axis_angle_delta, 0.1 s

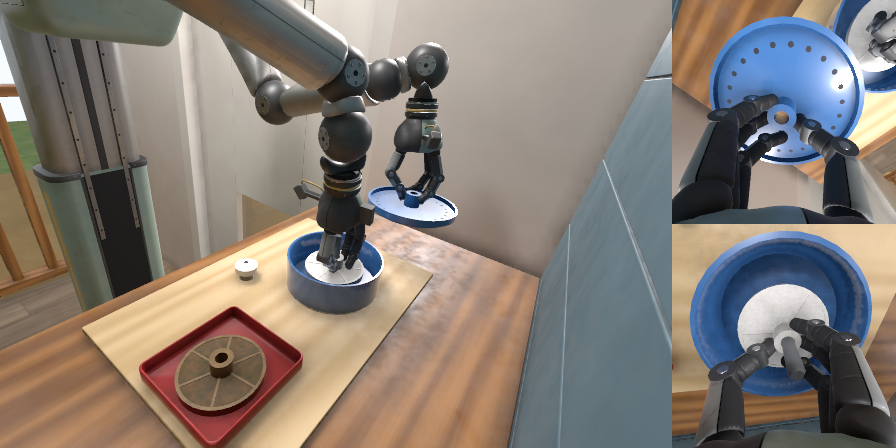R 594 62 72, 1 13 -99, -3 99 13, 22, tips 0 -17 144, 23 15 146, 0 23 147, -23 2 141. L 652 241 172, 13 -5 -99, -85 -51 -9, 22, tips 0 18 145, 23 -15 146, 0 -22 147, -23 -1 141. Base. Camera 812 -376 403, -41 78 -47, 85 52 11

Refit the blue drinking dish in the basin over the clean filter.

right position: 0.1 0.0 -0.2; rotation: -0.72 -0.50 -0.48 0.2; gripper: 2.2; thumb: 0.0 0.0 0.0; index: 0.0 0.0 0.0; middle: 0.0 0.0 -0.1; ring: 0.0 0.2 0.0
left position: 0.1 0.0 0.1; gripper: 0.7; thumb: 0.0 -2.4 -1.1; index: 0.0 1.7 -0.8; middle: 0.0 2.3 -1.0; ring: 0.0 0.0 0.0
